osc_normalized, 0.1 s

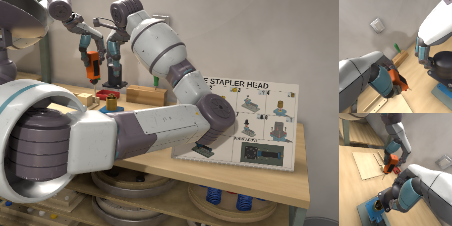R 692 68 258, 0 0 -100, 70 72 0, 42, tips 21 26 153, 33 89 155, 8 88 154. L 741 219 255, 3 -2 -100, -99 12 -3, 36, tips 22 -30 153, 34 -85 155, 9 -87 154. Base. Camera -325 -712 594, 82 44 -37, 49 -87 6

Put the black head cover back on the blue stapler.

[-0.034, -0.007, -0.052, 0.000, 0.000, 0.000, 0.53, 0.000, 0.000, 0.000, 0.000, 0.000, 0.000, 0.000, 0.000, 0.000, -0.123, 0.007, -0.073, 0.010, -0.007, -0.050, 0.64, 0.000, 0.000, 0.000, 0.000, 0.000, 0.000, 0.000, 0.000, 0.000, 0.000, 0.000, 0.000]
